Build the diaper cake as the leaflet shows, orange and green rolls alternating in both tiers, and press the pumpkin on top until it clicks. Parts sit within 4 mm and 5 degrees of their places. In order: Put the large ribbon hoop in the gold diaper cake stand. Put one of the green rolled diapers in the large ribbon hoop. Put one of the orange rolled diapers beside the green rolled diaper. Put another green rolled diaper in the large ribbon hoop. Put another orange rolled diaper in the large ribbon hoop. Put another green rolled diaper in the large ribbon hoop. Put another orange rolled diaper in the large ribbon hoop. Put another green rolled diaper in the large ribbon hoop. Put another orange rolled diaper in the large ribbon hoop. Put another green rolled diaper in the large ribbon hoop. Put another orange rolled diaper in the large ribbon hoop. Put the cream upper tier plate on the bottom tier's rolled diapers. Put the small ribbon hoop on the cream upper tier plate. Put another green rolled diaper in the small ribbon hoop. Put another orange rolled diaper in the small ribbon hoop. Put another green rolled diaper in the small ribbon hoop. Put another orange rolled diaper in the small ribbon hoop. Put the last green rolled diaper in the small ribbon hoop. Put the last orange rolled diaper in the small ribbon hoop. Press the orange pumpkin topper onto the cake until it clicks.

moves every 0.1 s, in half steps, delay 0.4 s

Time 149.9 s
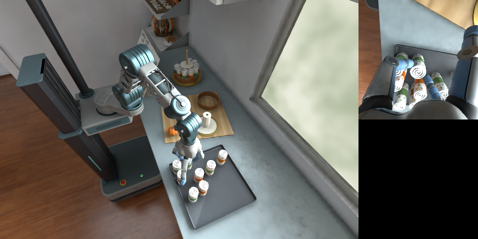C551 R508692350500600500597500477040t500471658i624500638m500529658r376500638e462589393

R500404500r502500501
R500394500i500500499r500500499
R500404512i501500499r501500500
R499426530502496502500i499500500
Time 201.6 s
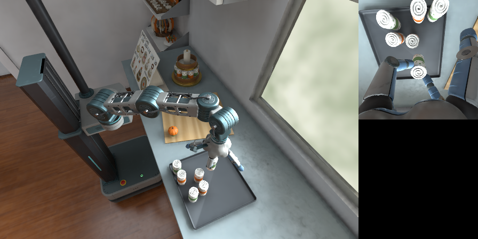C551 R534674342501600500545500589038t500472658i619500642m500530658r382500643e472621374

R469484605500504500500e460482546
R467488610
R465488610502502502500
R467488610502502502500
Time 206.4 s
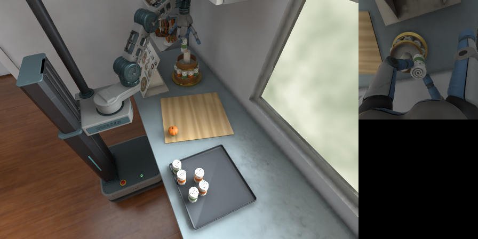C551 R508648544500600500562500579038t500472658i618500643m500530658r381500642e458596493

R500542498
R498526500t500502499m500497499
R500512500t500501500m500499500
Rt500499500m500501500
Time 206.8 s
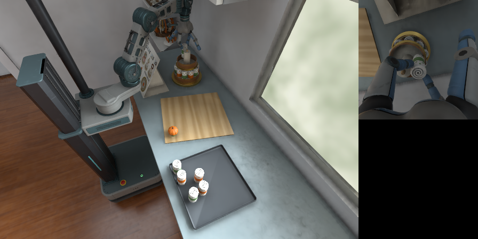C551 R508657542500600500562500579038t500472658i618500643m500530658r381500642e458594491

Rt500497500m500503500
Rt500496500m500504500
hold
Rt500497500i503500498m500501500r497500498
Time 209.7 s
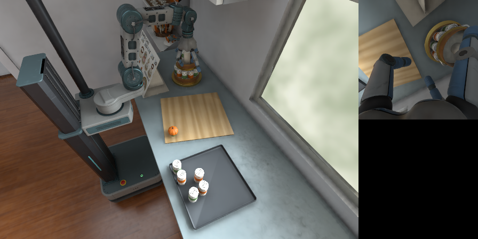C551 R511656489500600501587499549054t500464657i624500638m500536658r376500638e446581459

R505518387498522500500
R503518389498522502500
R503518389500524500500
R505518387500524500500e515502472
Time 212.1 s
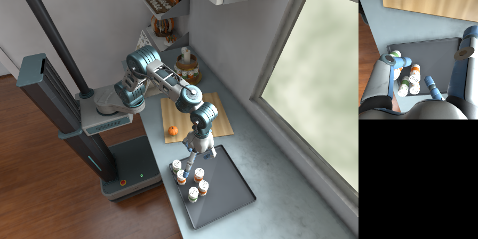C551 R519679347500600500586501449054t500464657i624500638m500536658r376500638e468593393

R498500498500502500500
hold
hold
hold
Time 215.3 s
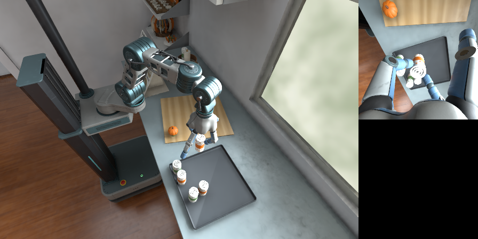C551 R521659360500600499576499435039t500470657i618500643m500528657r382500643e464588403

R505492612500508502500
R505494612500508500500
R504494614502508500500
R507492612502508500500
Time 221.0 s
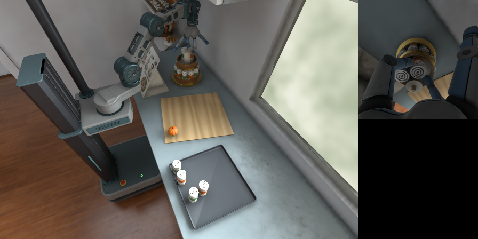C551 R519662541500600500537500407046t500467657i623500638m500532657r376500639e465601493

R493458442500490500500
R488474411500484500500m500502500
R484490392500480500500
R483502386498478502500
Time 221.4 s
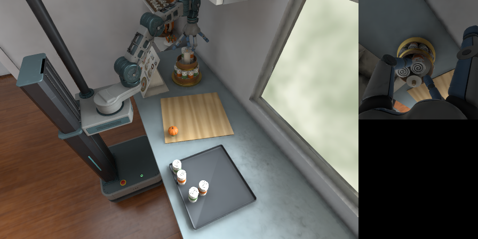C551 R519657539500600500538500408049t500465658i624500638m500534657r376500638e465601492

R485510388498478502500
R485516388498480502500
R485516388500480500500
R485518388500480500500
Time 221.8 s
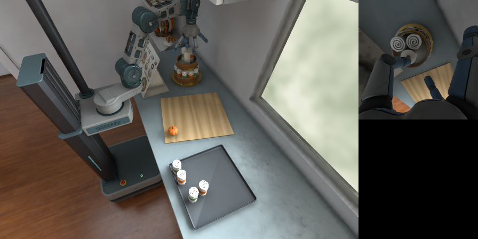C551 R517652520501600501549500413054t500463658i624500638m500536658r376500638e459590480

R485518388498478502500e472484435
R483518388498478502500
R485518388498480502500
R485518388500480502500
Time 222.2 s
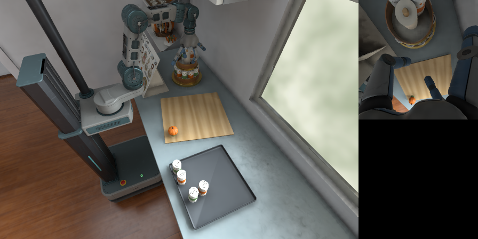C551 R514655497501600501562500422054t500463658i624500638m500536658r376500638e451583465

R485520388500480502500
R485520388498478500500
R483518390498478500500
R485518390498480502500
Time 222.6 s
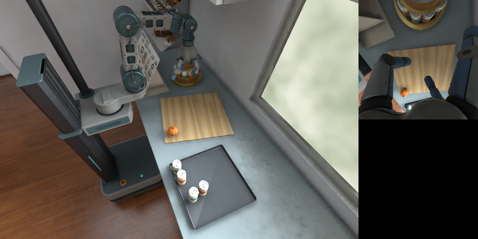C551 R511659473500600500574500433054t500463658i624500638m500536658r376500638e444580451

R485518388500480502500
R485518388500478500500
R485518388498478500500
R485518390498480500500
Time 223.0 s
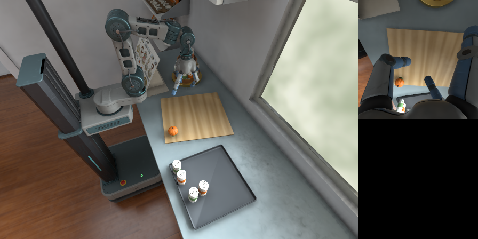C551 R508664449500600500584500446054t500463658i624500638m500537658r376500638e439579441

R485520390498480502500
R485520388498480500500
R485518388500478500500
R485518388500478500500
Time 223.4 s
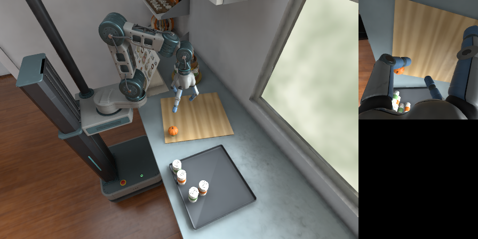C551 R505667426500600500592500460054t500463658i624500638m500537658r376500638e437579433

R485518388498480500500
R485518390498480500500
R485518390498480500500
R485520388498478500500
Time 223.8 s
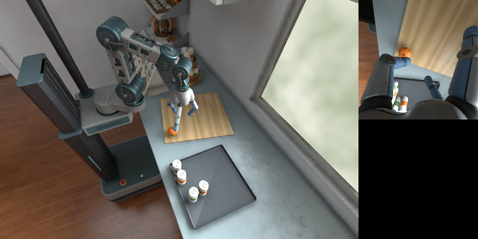C551 R502672402500600501597500475054t500463658i624500638m500537658r376500638e438579423

R485520388498478500500
R483518390498480500500
R484518392498480500500
R486518397498480500500
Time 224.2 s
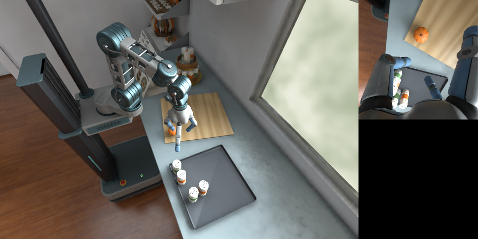C551 R499676378500600501600500490054t500463658i624500638m500537658r376500638e442580412

R489514413498484500500
R491510440498490500500
R495506467498494500500
hold
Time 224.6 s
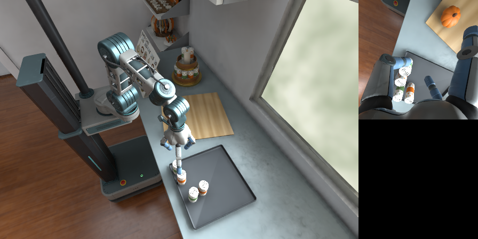C551 R496680352500600500600500508054t500463658i624500638m500537658r376500638e447582394

hold
hold
hold
hold
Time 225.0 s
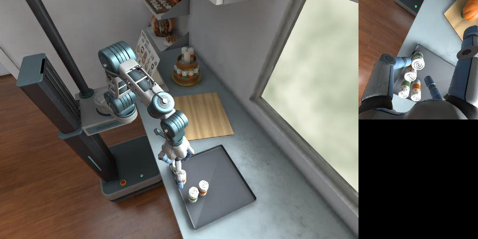C551 R495682344500600500599500514054t500463658i624500638m500537658r376500638e448584388

R500508500
R500520500
R500536502
R500544502t500506500m500494500
R500538502t500502500m500498500
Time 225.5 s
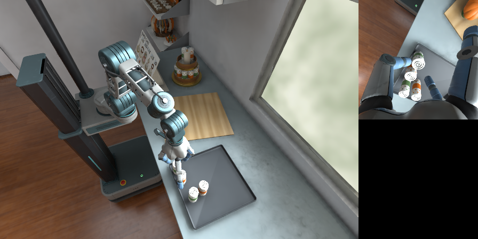C551 R495682344500600500599500513054t500463658i624500638m500537658r376500638e448584388

R500526500t500502499i498500502m500497499r501500501
R500514500t500505500i501500500m500495500r500500499
Rt500505500r500500499
Rr499500499
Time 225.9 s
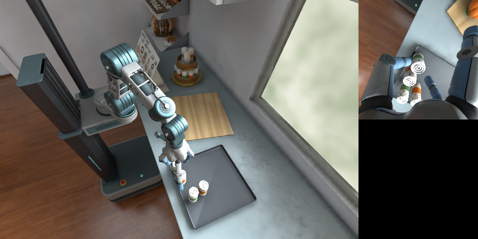C551 R495688344500600500599500513052t500465658i624500638m500536658r376500638e450585386

Rt500505500m500495500
Rt500501499m500498499
R500492500i498500502m500498499r503500503
R500478500r505500504
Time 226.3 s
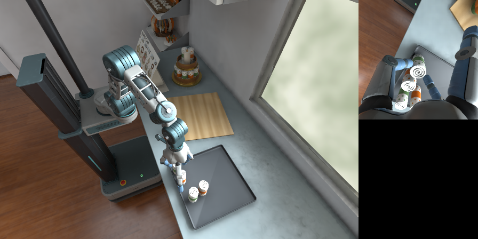C551 R495692344500600500599500513041t500470657i624500638m500530657r377500638e452586385

R500452500t500501500i497500502m500497499r505500504
R500422500i498500502m500498499
R500402502t500502500i498500502r502500502
R500394502i497500503
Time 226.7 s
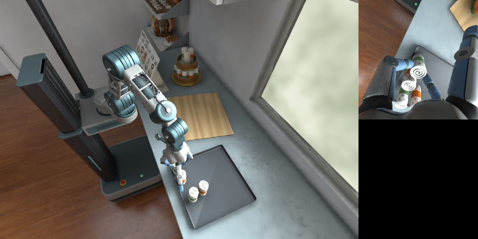C551 R495691344500600500599500513039t500471657i623500639m500529658r377500639e451586385

R502404512502498500500i498500501
R507424531502496500500i500500499
R511452560502492502500e481492533
R517474588500490502500
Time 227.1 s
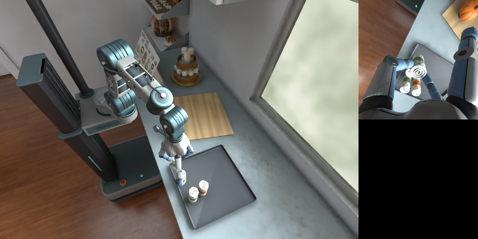C551 R495671344500600499599500513039t500471657i620500642m500529657r381500643e445582392

R518488604500488500500
R521490613502486500500
R521492613502486500500
R521492611502486500500
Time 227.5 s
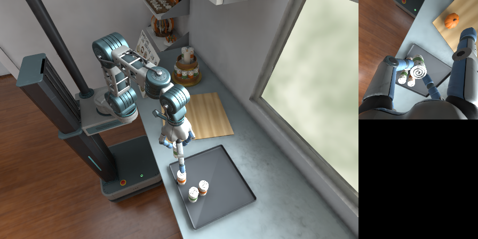C551 R496660353500600500598500517039t500471657i620500642m500529657r382500643e442581397

R521490611502486500500
R519490610502486500500
R519492608500488500500
R521492609500488500500
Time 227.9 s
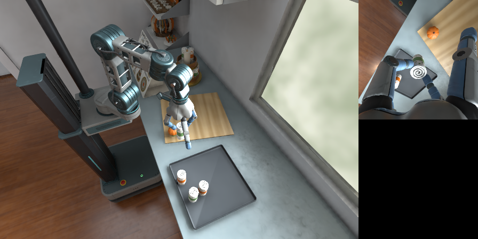C551 R500658376500600499596500527039t500471657i620500641m500529657r382500643e438580408

R521492611502486502500
R519490610502486500500
R519490610502486500500
R519490610502486500500
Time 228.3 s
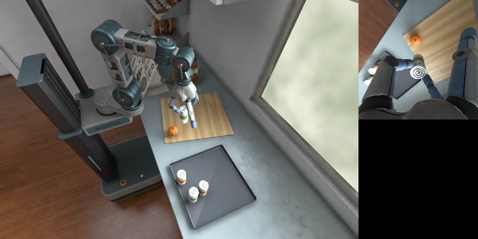C551 R504656400501600499593500536039t500471657i620500641m500529657r382500643e435579417

R521492611500486500500
R521492609500486500500
R521490611502486500500
R521492611502488500500
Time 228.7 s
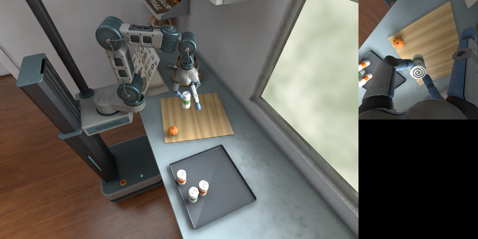C551 R509654426500600500589500546039t500471657i621500641m500529657r382500643e437579426

R519492608500488500500
R519492610500486498500
R519490610502486498500
R521490609502486500500
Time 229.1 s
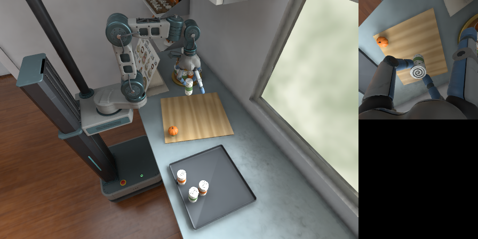C551 R512652447500600500585501553039t500471657i621500641m500529657r382500643e442579431

R521492609500486500500
R521492611500486498500
R519492610502486498500
R519492610502488498500
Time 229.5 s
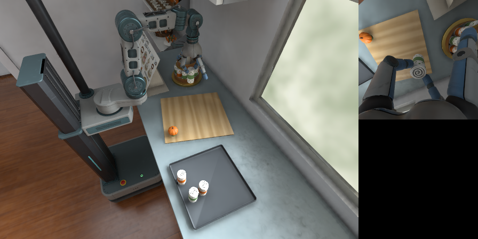C551 R517650473499600500578501562039t500471657i621500641m500529657r382500643e451581444

R519492608500488500500
R519492610500486500500
R519492608502486498500
R520492602502488498500
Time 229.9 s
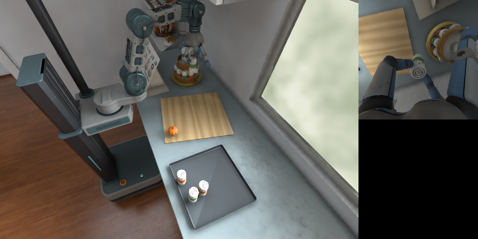C551 R520648493500600500573501569039t500471657i621500641m500529657r382500643e458583455

R517492584500490498500
R513496559500492498500
R507498531
hold
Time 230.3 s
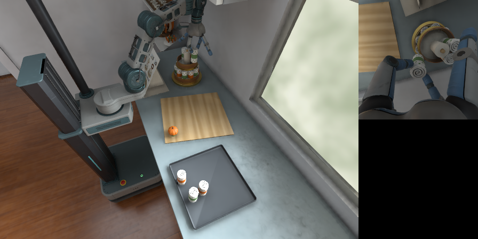C551 R524647517499600500566501575039t500471657i621500641m500529657r382500643e467591472

hold
hold
hold
hold
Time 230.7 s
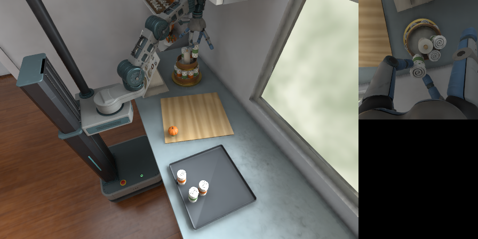C551 R526646528500600500562500578039t500471657i621500641m500529657r382500643e472601484

R495508505
R488518510
R486532512
R489544508
R493552503e488486498
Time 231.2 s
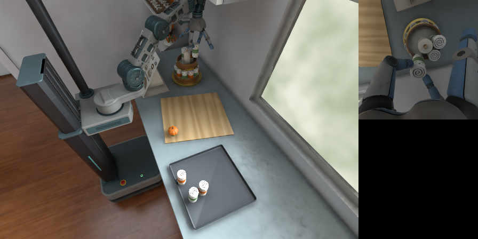C551 R526646528500600500562500578039t500471657i621500641m500529657r382500643e472601484

R498552500
R498542502
R500526500
R502512498t500501500m500499500
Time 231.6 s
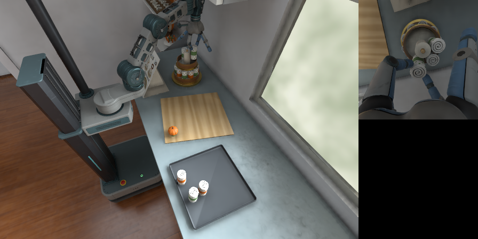C551 R524652530500600500562500578039t500471657i621500641m500529657r382500643e470599483

Rt500499500m500501500
Rt500497500m500503500
hold
Rt500498500r499500499
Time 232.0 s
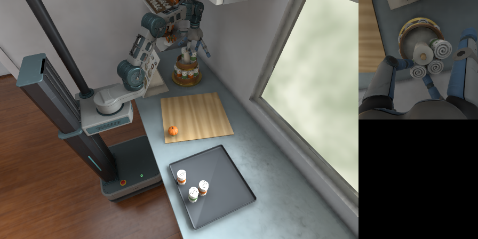C551 R523661530500600500562500578039t500471657i621500641m500529657r382500643e469598483

Rt500499500i502500498r497500497
Rt500499500r496500496
Ri503500497r496500496
hold
Rr498500498
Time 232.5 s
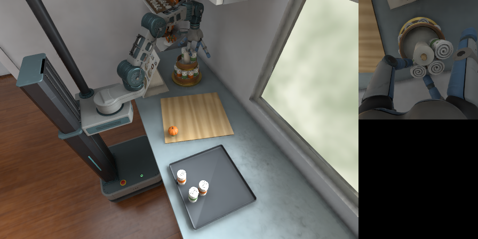C551 R523662530500600500562500578045t500468657i621500641m500532657r381500643e469598483

Rr499500500
R500492500
R500478498
R498466488t500496500m500504500
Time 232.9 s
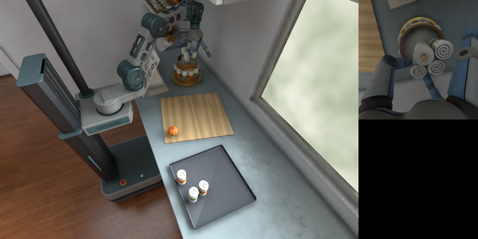C551 R523662530500600500562500578045t500467657i624500638m500532657r377500638e469598483

R495462469500498500500
R491472440500496502500m500504500r500500499
R490494411500494502500
R488510393500494500500
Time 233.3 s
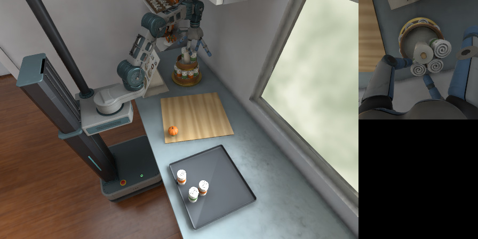C551 R523659530500600500562500578046t500467657i624500638m500532657r376500638e469598483

R485514388500494500500
R483514388500494500500
R485516388500492502500
R485516386498492502500
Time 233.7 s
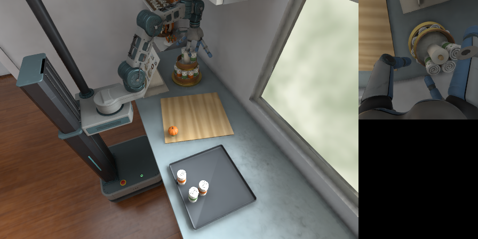C551 R522655515500600500560500580054t500464658i624500638m500536657r376500638e465591474

R485516388498494502500
R485516388500494502500
R487514389500494500500
R485514386498494500500
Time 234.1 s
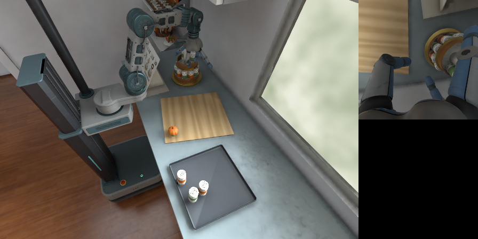C551 R519659492500600501555499583054t500464658i624500638m500537657r376500638e458584457

R485516388498494502500
R485516388498494502500
R485516388500494502500
R485514388500494500500
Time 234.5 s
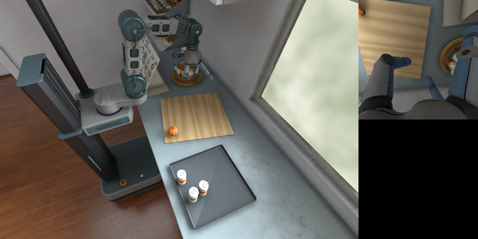C551 R516662468501600501551499586054t500464658i624500638m500537657r376500638e451581443

R485516388498494500500
R485516388498494500500
R487516389500494500500
R487516387500494500500
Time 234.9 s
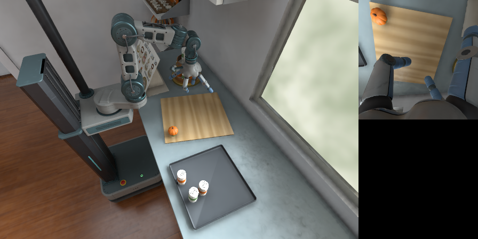C551 R513666444500600501547500588054t500464658i624500638m500537657r376500638e446580432

R485516386498494500500
R485516388498494500500
R485516390498494500500
R485516388498494500500
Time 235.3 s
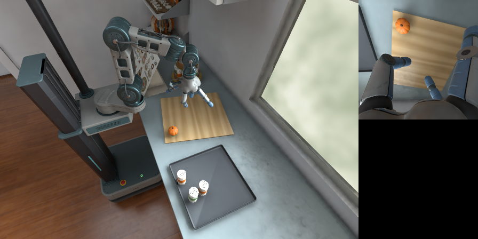C551 R511669420500600501543499591054t500464658i624500638m500537657r376500638e443579423

R485514388500492500500
R485514388500494500500
R487516387498494500500
R487516389498494500500
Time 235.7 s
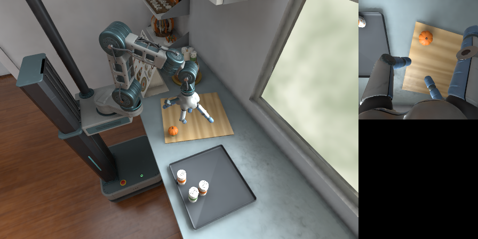C551 R507673393500600500537500593054t500464658i624500638m500537657r376500638e443580411

R485516388498494500500
R485516388498494500500
R485516388498494500500
R485516390498494500500
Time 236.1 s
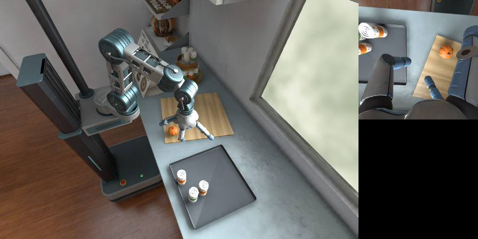C551 R505676372500600501533500594054t500464658i624500638m500537657r376500638e446581403

R486516395498494500500
R489512413
R493508440500498498500
R495504467498498498500
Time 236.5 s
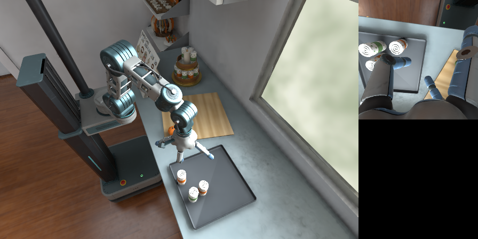C551 R502679349499600500528500596054t500464658i624500638m500537657r376500638e449584390

hold
hold
R502500502500500500500
hold
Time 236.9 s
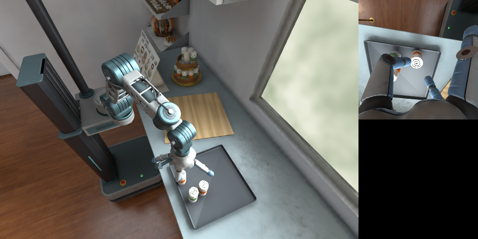C551 R500682332500600501525499597054t500464658i624500638m500537657r376500638e452589378

R500500500
hold
hold
R500508500
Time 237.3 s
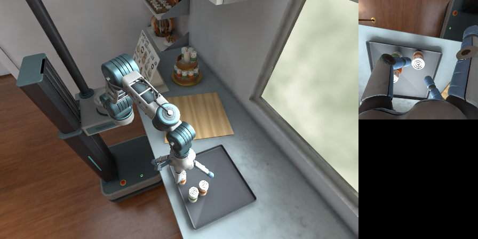C551 R500682332500600500525500597054t500464658i624500638m500537657r376500638e451589377

R500520500
R500536500
R498544498t500506500m500494500
R498538498t500505500m500497500
R500526500t500502499i498500502m500497499r501500501
R500514502t500504500i501500500m500496500r500500499
